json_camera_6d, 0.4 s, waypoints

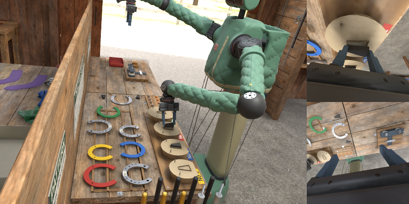R -175 -569 1737, -15 88 45, -19 -47 86, 110. L 91 123 1420, 2 100 7, 98 -3 19, 51. Base. Camera 1664, 15 -88 -44
{"right": {"position": [-0.175, -0.569, 1.737], "rotation": [-0.970, -0.042, -0.238, -0.192, -0.468, 0.863], "gripper": 0.110}, "left": {"position": [0.091, 0.123, 1.420], "rotation": [-0.186, -0.062, 0.981, 0.982, -0.028, 0.185], "gripper": 0.051}, "base": [0.000, 0.000, 0.000]}

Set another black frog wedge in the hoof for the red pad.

{"right": {"position": [-0.177, -0.569, 1.738], "rotation": [-0.970, -0.041, -0.238, -0.192, -0.467, 0.863], "gripper": 0.110}, "left": {"position": [0.089, 0.125, 1.421], "rotation": [-0.186, -0.062, 0.981, 0.982, -0.025, 0.185], "gripper": 0.047}, "base": [0.000, 0.000, 0.001]}
